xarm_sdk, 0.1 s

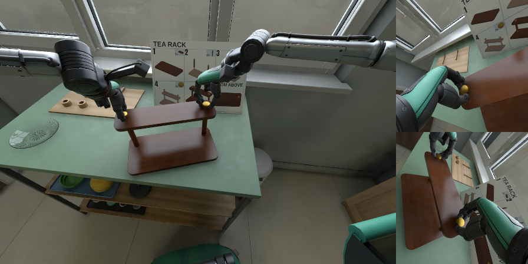R 535 -135 173, 1 -1 -100, 69 72 0, 18, tips 15 30 124, 24 64 126, 6 64 125, -10 42 57, -22 42 51. L 527 133 173, 0 1 -100, -98 -19 0, 18, tips 15 -30 124, 24 -64 126, 6 -62 124, -10 -41 57, -22 -42 51. Base. Head -11 41. Camera 136 -17 494, 65 -15 -75, -20 -98 2
right.set_servo_cartesian([534.9, -134.7, 172.6, -179.8, 0.7, 136.3])
right.set_gripper_position(162)
right.move_thumb(15.1, 30.4, 124.1)
right.move_index(23.6, 63.6, 125.5)
right.move_middle(5.6, 63.7, 124.9)
right.move_ring(-10.3, 41.7, 56.6)
right.move_little(-21.8, 41.8, 51.0)
left.set_servo_cartesian([526.8, 132.8, 173.1, 180.0, 0.3, -79.0])
left.set_gripper_position(158)
left.move_thumb(15.2, -30.4, 124.2)
left.move_index(23.6, -64.3, 125.8)
left.move_middle(6.0, -62.0, 124.2)
left.move_ring(-10.2, -41.3, 56.7)
left.move_little(-21.6, -42.0, 51.0)
base.move(0.0, 0.0, 0.0)
head.move(-11.5, 41.3)

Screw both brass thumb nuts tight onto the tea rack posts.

right.set_servo_cartesian([534.4, -133.9, 173.3, -180.1, 0.4, 114.2])
right.set_gripper_position(28)
right.move_thumb(17.2, 42.1, 120.9)
right.move_index(22.6, 56.9, 123.5)
right.move_middle(5.5, 58.9, 123.0)
right.move_ring(-10.2, 42.6, 55.7)
right.move_little(-21.5, 41.9, 50.6)
left.set_servo_cartesian([527.1, 132.4, 174.2, 180.3, -0.3, -100.7])
left.set_gripper_position(29)
left.move_thumb(15.3, -39.9, 121.2)
left.move_index(22.4, -55.6, 123.3)
left.move_middle(6.0, -58.1, 122.9)
left.move_ring(-10.6, -42.2, 56.3)
left.move_little(-21.0, -41.3, 51.2)
base.move(-0.1, -0.2, 0.0)
